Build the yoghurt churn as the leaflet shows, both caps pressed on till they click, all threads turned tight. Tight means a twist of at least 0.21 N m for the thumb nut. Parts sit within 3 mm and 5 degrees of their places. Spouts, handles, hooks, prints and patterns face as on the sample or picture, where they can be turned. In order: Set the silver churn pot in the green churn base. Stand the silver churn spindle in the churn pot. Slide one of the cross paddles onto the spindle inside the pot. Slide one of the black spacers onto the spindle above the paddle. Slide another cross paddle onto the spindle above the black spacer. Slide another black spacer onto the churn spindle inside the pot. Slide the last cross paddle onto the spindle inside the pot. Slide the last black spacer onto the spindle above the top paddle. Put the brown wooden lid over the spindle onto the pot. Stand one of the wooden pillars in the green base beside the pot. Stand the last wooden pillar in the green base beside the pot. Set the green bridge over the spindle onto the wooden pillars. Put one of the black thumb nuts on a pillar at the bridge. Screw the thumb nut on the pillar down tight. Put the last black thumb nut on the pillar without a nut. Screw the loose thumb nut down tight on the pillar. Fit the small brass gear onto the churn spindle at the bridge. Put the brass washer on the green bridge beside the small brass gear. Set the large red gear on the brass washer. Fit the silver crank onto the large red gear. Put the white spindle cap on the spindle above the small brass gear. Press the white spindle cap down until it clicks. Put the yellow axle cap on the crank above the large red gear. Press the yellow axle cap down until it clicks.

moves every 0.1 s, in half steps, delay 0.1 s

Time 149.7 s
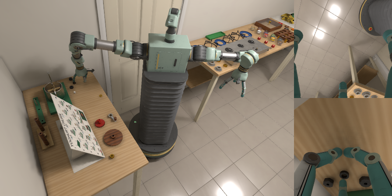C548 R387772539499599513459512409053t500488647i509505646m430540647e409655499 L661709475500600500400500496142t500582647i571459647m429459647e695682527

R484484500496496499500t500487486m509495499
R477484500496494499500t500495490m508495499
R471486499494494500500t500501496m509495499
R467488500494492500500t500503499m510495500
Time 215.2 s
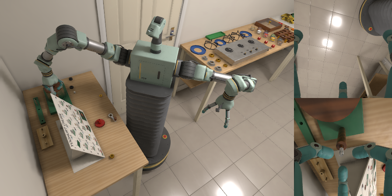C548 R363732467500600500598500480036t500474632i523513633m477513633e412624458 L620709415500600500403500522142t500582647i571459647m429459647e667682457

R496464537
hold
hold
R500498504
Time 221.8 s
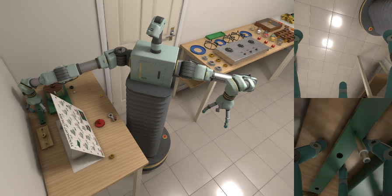C548 R325776461500600500584500554065t500459647i535520647m465520647e389689462 L620709415500600500403500522142t500582647i571459647m429459647e667682457

Rt500505500i495497500m505497500
Rt500505500i495497500
Rt500505500i495497500m505498500
Rt500505500i495497500m505498500
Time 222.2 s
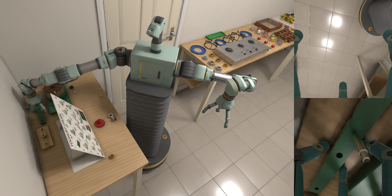C548 R326776461500600500584499554057t500465647i532518647m467519647e390690462 L621709415500600500403500522142t500582647i571459647m429459647e667682457

Rt500505500i495497500m505498500
Rt500505500i495497500m505497500
Rt500505500i495497500m505497500
Rt500500499i495497500m505497500
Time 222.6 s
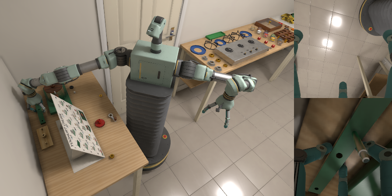C548 R325776461500600500584500554048t500470647i528516647m471517647e390690462 L620709415500600500403500522142t500582647i571459647m429459647e667682457

Ri495497500m501500500
Rt500500499i494496499
Ri494496499
Rt500499500
Ri495496500
Rt500503499i496497498m505497498
Rt500508498i493495497m509495497
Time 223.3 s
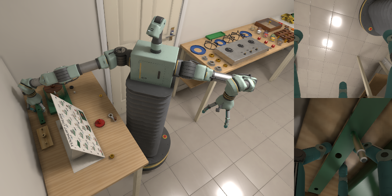C548 R325776461500600501584500554045t500468647i524514647m472516647e390690462 L620709415500600500403500522142t500582647i571459647m429459647e667682457

Rt500512497i489493495m513493496
Ri491493496m509494497
R503500501i493492497m506494498
Ri496491497m502493498
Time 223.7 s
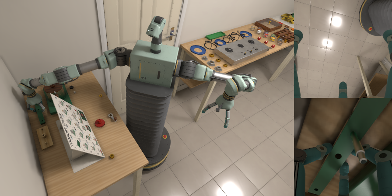C548 R325777461500600500584500554035t500471646i518514645m481514645e390690461 L620709415500600500403500522142t500582647i571459647m429459647e667682457

Re504512495
hold
Ri497491498m501492499
hold
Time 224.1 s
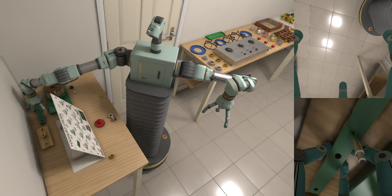C548 R325777461500600500584500554034t500470646i518513645m481514645e390691461 L620709415500600500403500522142t500582647i571459647m429459647e667682457

Ri498490498
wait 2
R503482501t500514495i495488496m504490496
R502458499t500515495m504489496
R502420499t500516494i495487495
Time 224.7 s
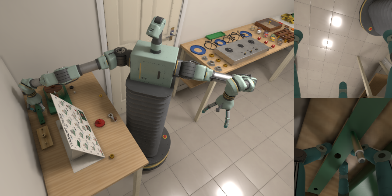C548 R325777461500600500584500554034t500470647i518512645m480513645e390691461 L620709415500600500403500522142t500582647i571459647m429459647e667682457

R503388501
R504368502t500515495i489492494m510494495
R504362502
R504362502
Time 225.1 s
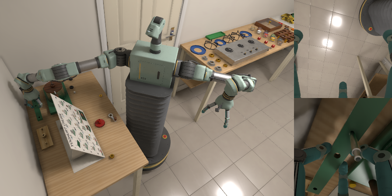C548 R325762461500600500584500554033t500469647i517512645m481512645e391679457 L620709415500600500403500522142t500582647i571459647m429459647e667682457

R501364502i493490495m505493497
R501366502i496490496m503492498
R501368502
R503376510
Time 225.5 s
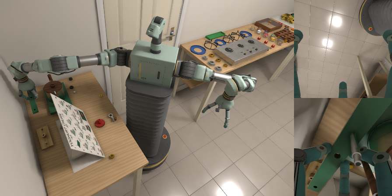C548 R325741461500600500584500554029t500470647i512513643m486512643e393665456 L620709415500600500403500522142t500582647i571459647m429459647e667682457

R505392518t500515494i497489496m502491497
R509422541500502500500
R512454565i498488497
R517482594500504500500
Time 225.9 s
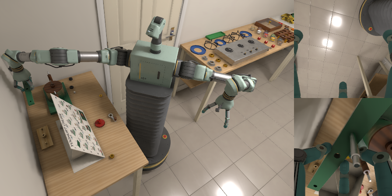C548 R325723463500600500584500554029t500469647i512512643m485511643e395654458 L620709415500600500403500522142t500582647i571459647m429459647e667682457

R518498612500504500500m501492498
R519506618500504500500
R518506612500504500500
R517504594m500492498
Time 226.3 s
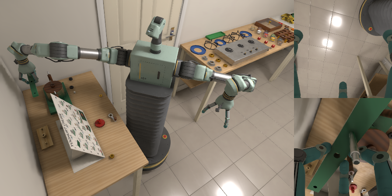C548 R328722479500600500585500552029t500469647i513511644m486511643e394648462 L620709415500600500403500522142t500582647i571459647m429459647e667682457

R513502575
R510500545i499488497m499491499
hold
R504496507
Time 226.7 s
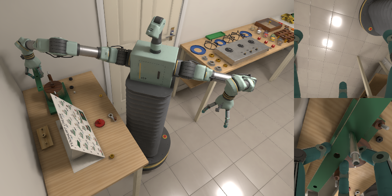C548 R330723492500600500586500551029t500469647i513511644m485511643e393646468 L620709415500600500403500522142t500582647i571459647m429459647e667682457

hold
hold
R524496505492500502500
R547498505487500501500t500517494i500488497m498492498
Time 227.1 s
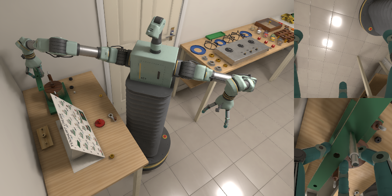C548 R330723493500600500586500551029t500468647i513511644m485511643e393646468 L620709415500600500403500522142t500582647i571459647m429459647e667682457

R573500507485500502500
R588500505491498501500
R588502505
R580504503500498500500i501489498m497491499
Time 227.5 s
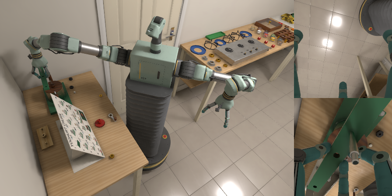C548 R341724494500600493586504551029t500468647i513511644m485511643e397639467 L620709415500600500403500522142t500582647i571459647m429459647e667682457

R552510502
R527516503
R508514502
hold
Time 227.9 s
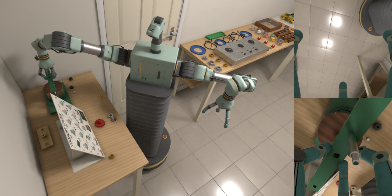C548 R349727494499600494586504552029t500468647i513511644m484510643e401635463 L620709415500600500403500522142t500582647i571459647m429459647e667682457

hold
hold
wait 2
R502496503501498502500
R502498503502498503500
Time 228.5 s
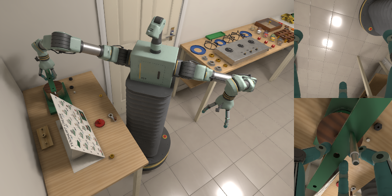C548 R349728494500600494586504552029t500468647i513511644m484510643e401636463 L620709415500600500403500522142t500582647i571459647m429459647e667682457

R504502502
R504506502
R503508501
R501510502
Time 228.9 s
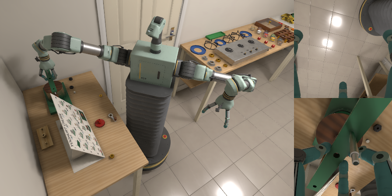C548 R349728494498600495585504553029t500468647i513511644m484510643e401636462 L620709415500600500403500522142t500582647i571459647m429459647e667682457

R501512502
R502512503
R502512503
R502510503
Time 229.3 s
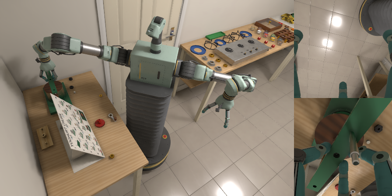C548 R349731494498600495585504553029t500468647i513511644m484510643e400637462 L620709415500600500403500522142t500582647i571459647m429459647e667682457

R503510501
R503510501
R503510501
R501510502
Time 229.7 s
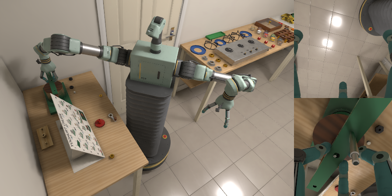C548 R349733494498600495585504552029t500468647i513511644m484510643e399639462 L620709415500600500403500522142t500582647i571459647m429459647e667682457

R501510502
R501510502
R501510502
R501510502
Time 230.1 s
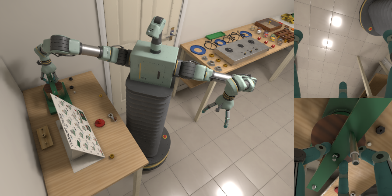C548 R349736494498600495585504553029t500468647i513511644m484510643e398640462 L620709415500600500403500522142t500582647i571459647m429459647e667682457

R502510503
R502510503
R502508503
R503504501
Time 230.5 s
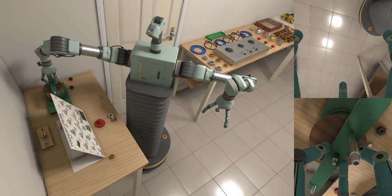C548 R349738494498600495585504553029t500468647i513511644m484510643e398641462 L620709415500600500403500522142t500582647i571459647m429459647e667682457

hold
hold
hold
hold
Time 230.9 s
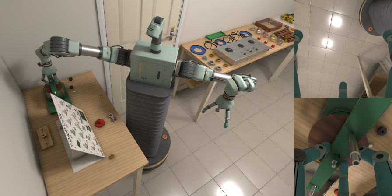C548 R349739494498600495585504552029t500468647i513511644m484510643e397642462 L620709415500600500403500522142t500582647i571459647m429459647e667682457

R501500502t500510497i499496499m499497500
Rt500501500i500499500m500499500
Rt500499500i501501500m499501500
R501496502t500497500i503501500m497501500
R499478503t500497499i504501500m496502500
R499454503t500494499i512505501m490505501
R499420503i514505502m489505502
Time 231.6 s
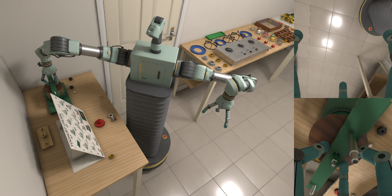C548 R349738494498600495585504552036t500464647i516513644m482512643e398642462 L620709415500600500403500522142t500582647i571459647m429459647e667682457

R502394503500502500500t500499500i513505502m490504503
R505382504500512500500t500503500m493503502
R508384509501522497500i504501501
R514410524501534497500m497501501
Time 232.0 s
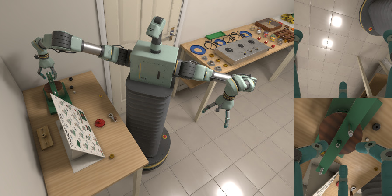C548 R349722494498600495586504550054t500463646i529518646m471517646e402634462 L620709415500600500403500522142t500582647i571459647m429459647e667682457

R520442539501544497500i502500501
R528482558501552497500
R537512569501556497500
R540544574502560496500
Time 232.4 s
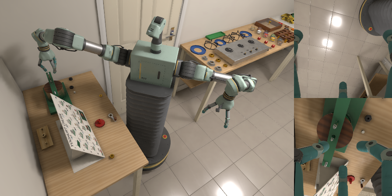C548 R353713500498600496596503527056t500464646i531518647m469518647e405630462 L620709415500600500403500522142t500582647i571459647m429459647e667682457

R541568576502564496500
R539588572502566496500
R538596570502568496500
R534598563502568496500
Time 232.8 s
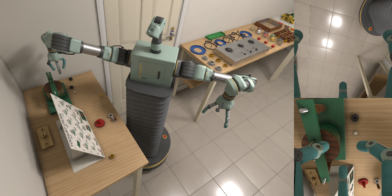C548 R359724512499600497600501492056t500464646i531518647m469518647e400637463 L620709415500600500403500522142t500582647i571459647m429459647e667682457

R530600557503568498500
R523604544502566499500e461578513
R516610532502566499500
R512608521502562499500
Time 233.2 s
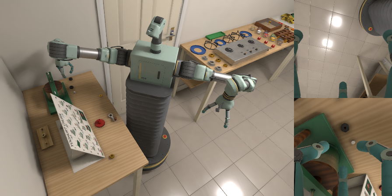C548 R364741520499600499589500455056t500464646i531518647m469518647e393650465 L620709415500600500403500522142t500582647i571459647m429459647e667682457

R508602514502558499500
R505586509503544501500
R502568503502530499500
R501542502
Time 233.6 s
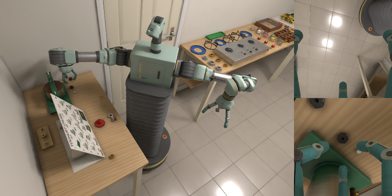C548 R365758522500600500571500430056t500464646i531518647m469518647e388663467 L620709415500600500403500522142t500582647i571459647m429459647e667682457

R501520502500506500500
hold
hold
hold
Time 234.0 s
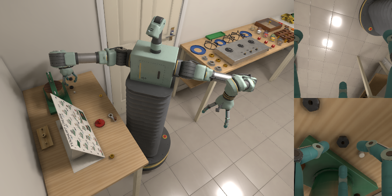C548 R365762523500600500568500427056t500464646i531518647m469518647e387667467 L620709415500600500403500522142t500582647i571459647m429459647e667682457

hold
R500514500t500505500i495497500m505497500
R500532500
R500552500
R500560500t500504499i494497498m505497498
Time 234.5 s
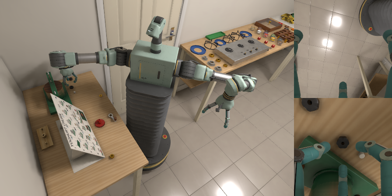C548 R365764522500600500568500427049t500467646i528516647m472516647e387668467 L620709415500600500403500522142t500582647i571459647m429459647e667682457

R500556500t500512496i485491494m515491494
R501546502500502500500t500503500i495498499m504498499
R500532500t500498501i503502501m497502501
R501522502i508505503m492505503
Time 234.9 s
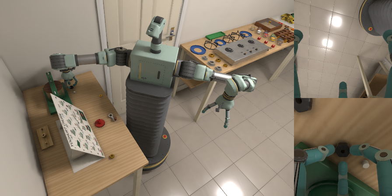C548 R365773522500600500568500427027t500476644i518510643m482510643e386673469 L620709415500600500403500522142t500582647i571459647m429459647e667682457

hold
hold
hold
hold
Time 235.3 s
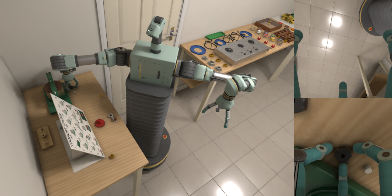C548 R365776522500600500568500426043t500470646i525515646m474515646e385675470 L620709415500600500403500522142t500582647i571459647m429459647e667682457

Rt500504500i496498500m504498500
hold
Rt500504500
Rt500504500i496498500m504498500
Rt500504500i496498500m504498500
Rt500504500i496498500m503498500
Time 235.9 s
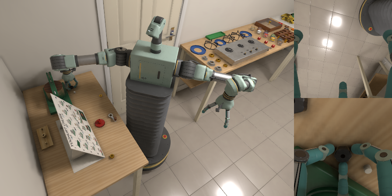C548 R365776522500600500568500426034t500475646i522513646m478513646e385675470 L620709415500600500403500522142t500582647i571459647m429459647e667682457

Rt500504500i496497500m504498500
Rt500502499i498498499m502498499
Rt500507497i491494496m509494496
Rt500512495i485491492m515491492
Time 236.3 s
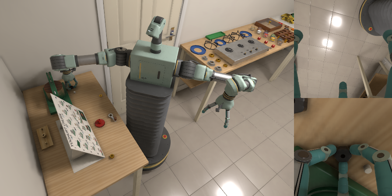C548 R365776522500600500568500426029t500478647i519511647m481512647e385675470 L620709415500600500403500522142t500582647i571459647m429459647e667682457

Rt500514494i483490491m517490491
Rt500513494
hold
R501498502
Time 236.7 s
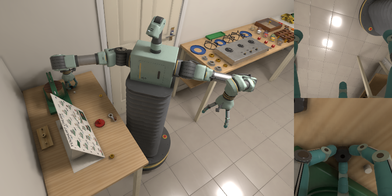C548 R365776522500600500568500426026t500479646i518510646m482511646e385675470 L620709415500600500403500522142t500582647i571459647m429459647e667682457

hold
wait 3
R501476502498492501500
R501450502498482501500
R501414502498458501500
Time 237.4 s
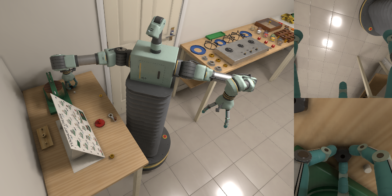C548 R365775522500600500569500428026t500479646i518510646m482511646e385675470 L620709415500600500403500522142t500582647i571459647m429459647e667682457

R500388500500436500500
R500372500500420500500
R497366499500414500500
R491368501500414500500
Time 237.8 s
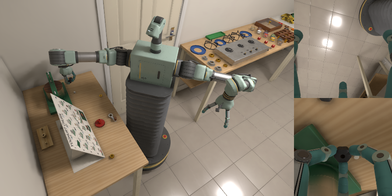C548 R365758522500600500589500455026t500479646i518510646m482511646e388664468 L620709415500600500403500522142t500582647i571459647m429459647e667682457

R483370498500414500500
R470380496500416500500
R457388493500418500500
R441400490500420500500
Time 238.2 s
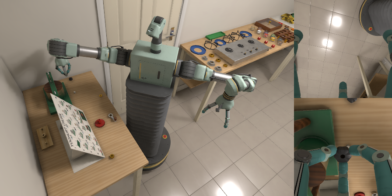C548 R361737521500600500600500502026t500479646i518510646m482511646e392648467 L620709415500600500403500522142t500582647i571459647m429459647e667682457

R428412486500420500500
R417436483500422500500
R408460481500426500500
R411486482500430500500
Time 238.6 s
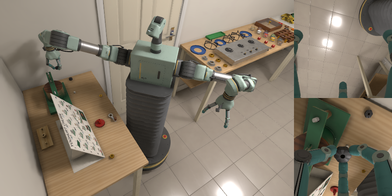C548 R350724519500600500589500545026t500479646i518510646m482511646e395639472 L620709415500600500403500522142t500582647i571459647m429459647e667682457

R417502483500438500500
R437514487500452500500
R457518493498468501500i484491491m515489491
R480514498
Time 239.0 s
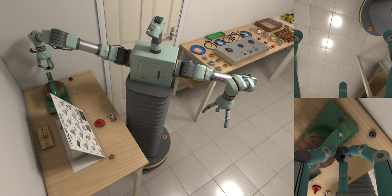C548 R337724516501600500569499572026t500479646i518510646m482511646e392641479 L620709415500600500403500522142t500582647i571459647m429459647e667682457

R493506500
hold
hold
R493510504
R485522506
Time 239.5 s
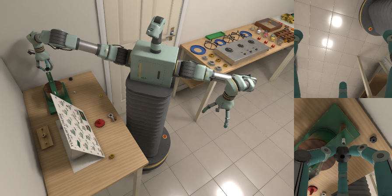C548 R335726515500600499566500575026t500478646i517511646m481510646e390642481 L620709415500600500403500522142t500582647i571459647m429459647e667682457

R483524507
R490514506
hold
R501496502501500502500
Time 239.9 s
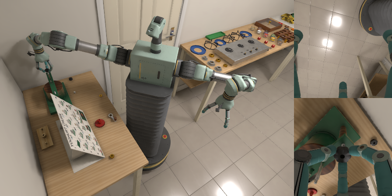C548 R333729516500600499566500575026t500478646i517511646m481510646e388646482 L620709415500600500403500522142t500582647i571459647m429459647e667682457

Ri486491492m516491492
hold
hold
hold
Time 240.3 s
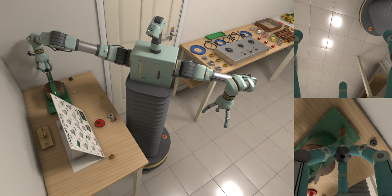C548 R333729516500600500566500575026t500478646i517511646m482510646e389646482 L620709415500600500403500522142t500582647i571459647m429459647e667682457

R501500502
R503502501
R503506501
R504510502
